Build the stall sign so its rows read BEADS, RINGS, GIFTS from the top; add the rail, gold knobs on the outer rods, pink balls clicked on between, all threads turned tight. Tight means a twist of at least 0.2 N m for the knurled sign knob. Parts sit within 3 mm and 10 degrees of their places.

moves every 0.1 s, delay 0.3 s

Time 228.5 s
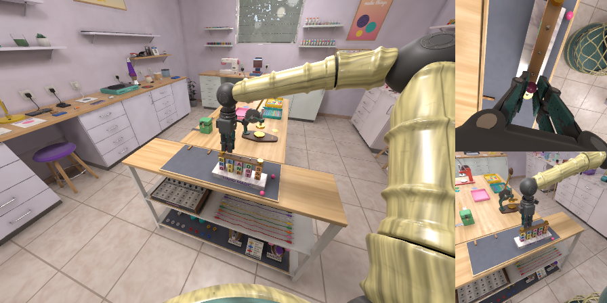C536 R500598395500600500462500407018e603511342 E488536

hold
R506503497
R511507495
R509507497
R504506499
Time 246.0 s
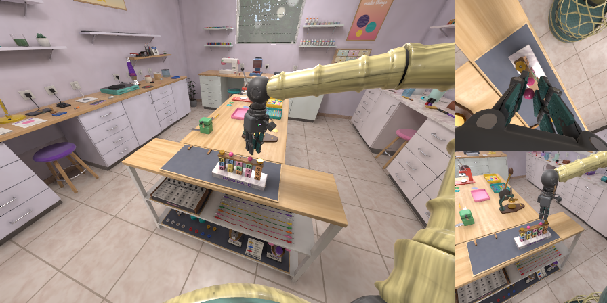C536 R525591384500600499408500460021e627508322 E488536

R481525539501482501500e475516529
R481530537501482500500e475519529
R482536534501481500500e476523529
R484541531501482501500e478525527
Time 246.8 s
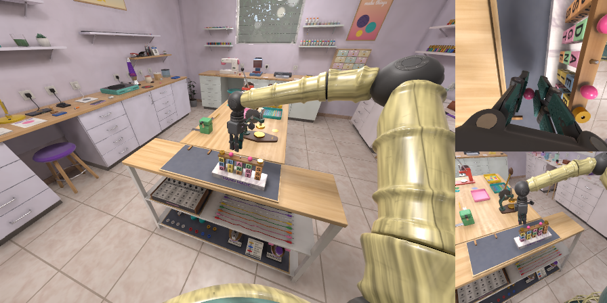C536 R510613416500600499443499418021e605521347 E488536

R500530500
R500519499
R500511499
R500507499500500500523
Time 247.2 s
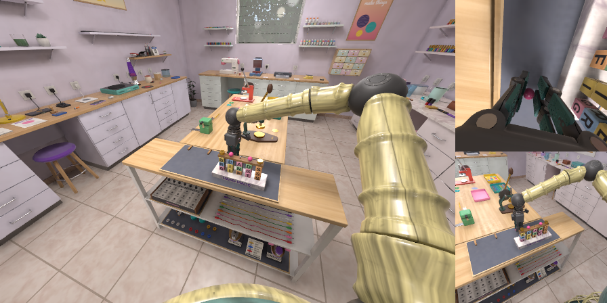C536 R508630420500600500454500411021e599531355 E488536

hold
hold
hold
R499500500
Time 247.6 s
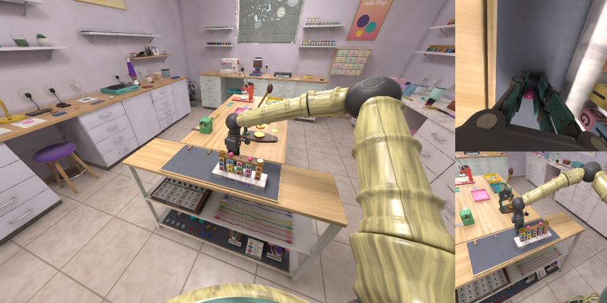C536 R508637420500600500454500411024e599533356 E488536

hold
hold
R500499500
R500498500
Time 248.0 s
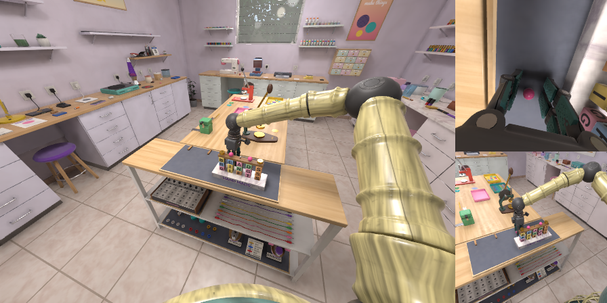C536 R508637420500600500454500411044e599533356 E488536

R500491500
R500484499
R499476499e503492495
R499473500e504492494
R500476500
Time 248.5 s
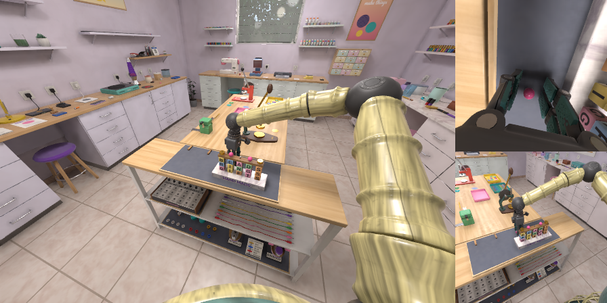C536 R508635420500600500454500411044e599533355 E488536

R500483500
hold
hold
hold
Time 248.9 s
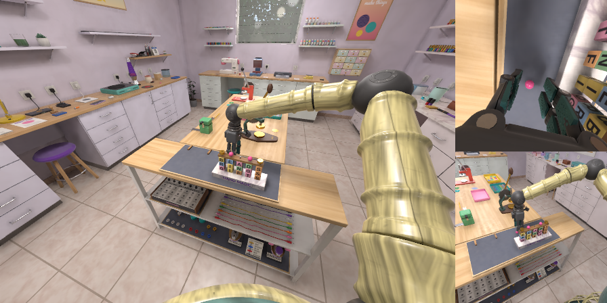C536 R508626420500600500454500411044e600528353 E488536

hold
R494497502500496500490
R490496504500493500500
R490505504500494500500
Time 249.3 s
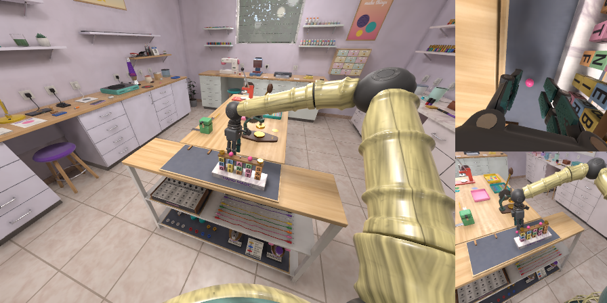C536 R508623420500600500454500411044e600527353 E488536

R494514503500496500500
R497513501
R499505500500499500500
hold
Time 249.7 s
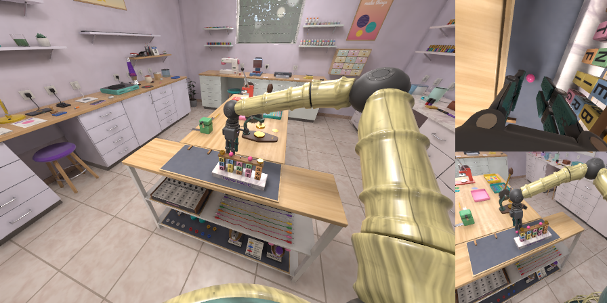C536 R505623421500600500461500408034e598528354 E488536

hold
hold
R500509500e502507503
R499517499e501511505
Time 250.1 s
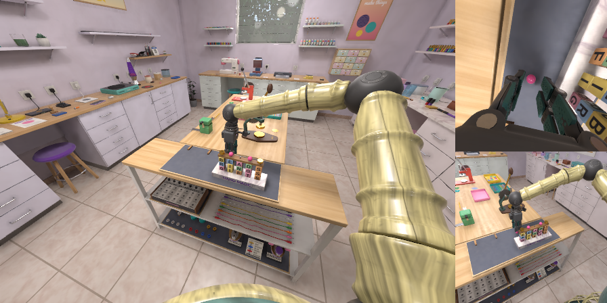C536 R505626422500600500463500407034e596529355 E488536

R499522500
R499519500
R500513499
R500507499
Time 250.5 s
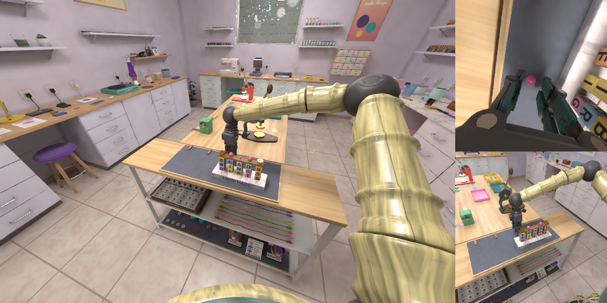C536 R505630422500600500463500407034e597532357 E488536

hold
hold
R500499500500500500466
hold
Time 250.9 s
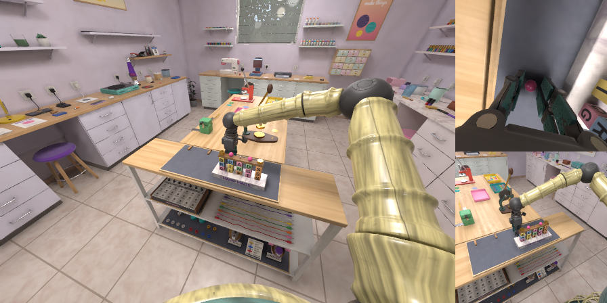C536 R505636421500600500463500407034e596534358 E488536

hold
hold
hold
hold
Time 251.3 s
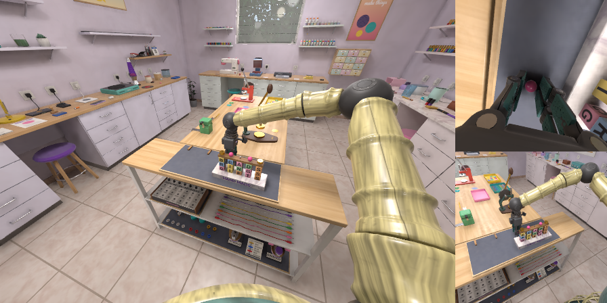C536 R505637422500600500463500407020e596534358 E488536

R500491499
R500479499
R500466497e506487492
R500458495500500500500e508485490
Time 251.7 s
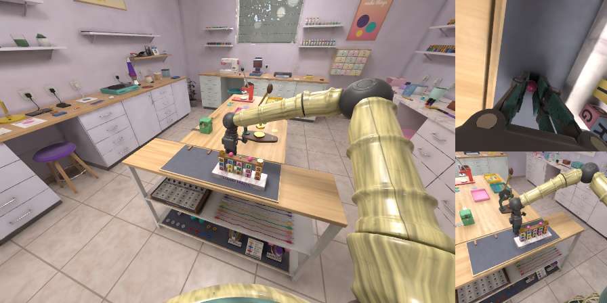C536 R505637421500600500463500407018e596534358 E488536

R501454491e509481487
R503452487e510478485
R504455481e512479483
R505458475e515480482
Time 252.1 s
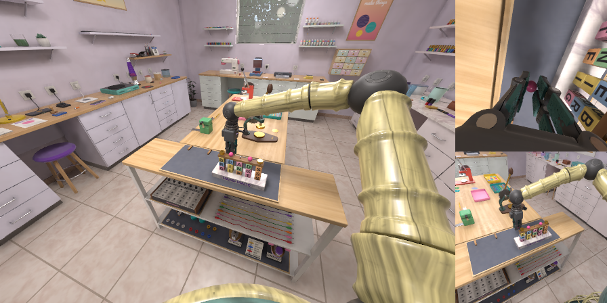C536 R505621420500600500463500407018e598529354 E488536

R506466468e518483481
R508473462e521485480
R508484459e522490481
R508493460e520493483
